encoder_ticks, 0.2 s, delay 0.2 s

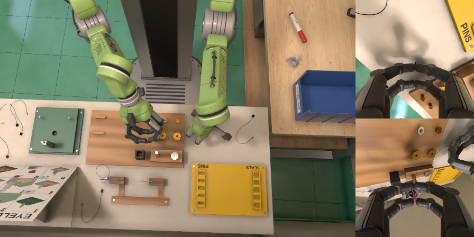R joints -29 -27 34 120 36 -108 -26, 431 -2 110, 53 31 -79, -9 95 31, 0, tips 18 -7 130, 18 6 130, -18 9 131, -18 -10 131. L joints -5 -38 65 84 61 -145 -152, 378 162 21, -2 -4 -100, 81 -58 1, 0, tips 18 7 130, 18 -6 131, -18 -6 130, -18 6 130. Torso joints 727. Base. Camera 595 89 976, -26 -1 -97, -3 100 0
1721,1745,2434,3415,2453,814,1748,0,18,-7,130,18,6,130,-18,9,131,-18,-10,131,1993,1612,2791,3002,2740,393,321,0,18,7,130,18,-6,131,-18,-6,130,-18,6,130,727,0,0,2048

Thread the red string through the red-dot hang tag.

1729,1729,2450,3432,2470,790,1754,0,18,-6,130,18,3,129,-18,4,129,-18,-5,129,2001,1568,2846,3032,2775,406,382,0,18,1,126,18,4,124,-18,4,125,-18,-4,125,727,0,0,2048
